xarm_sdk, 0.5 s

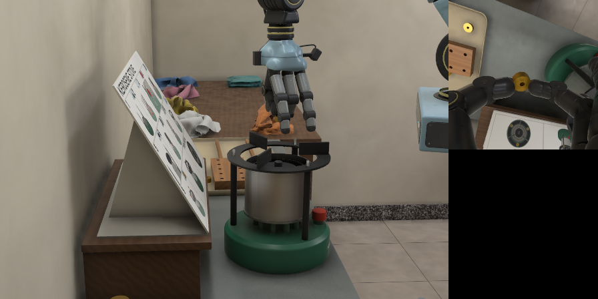R 485 227 1036, -3 3 -100, -56 83 4, 16, tips 0 -23 158, 30 96 176, 0 16 161, -30 95 176. Base. Camera 241 1598 1369, 25 -92 -29, -96 -27 0
arm.set_servo_cartesian([485.2, 227.0, 1035.8, 177.6, -0.1, -145.7])
arm.set_gripper_position(89)
arm.move_thumb(0.0, -22.8, 158.2)
arm.move_index(30.3, 95.7, 176.3)
arm.move_middle(0.0, 16.5, 160.5)
arm.move_ring(-30.3, 94.9, 176.3)
base.move(0.0, 0.0, 0.0)

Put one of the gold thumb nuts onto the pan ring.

arm.set_servo_cartesian([441.9, 355.1, 1068.9, 177.4, 0.1, -153.9])
arm.set_gripper_position(6)
arm.move_thumb(0.0, -19.1, 156.7)
arm.move_index(30.3, 95.6, 176.4)
arm.move_middle(0.0, 11.3, 157.5)
arm.move_ring(-30.3, 94.5, 176.5)
base.move(0.1, 0.0, 0.0)
